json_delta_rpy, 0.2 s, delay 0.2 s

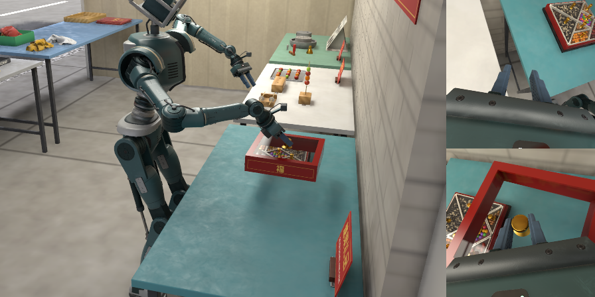R 653 -214 180, 62 34 -71, 47 -88 0, 28. L 385 436 202, 63 -33 -70, -46 -89 0, 36. Base. Camera 785 -1944 903, -20 89 -41, 97 23 3

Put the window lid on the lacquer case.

{"right": {"position": {"x": -8.9, "y": 44.6, "z": 2.0}, "rotation": {"roll": 0.2, "pitch": 0.2, "yaw": 0.4}, "grip": 0.00}}
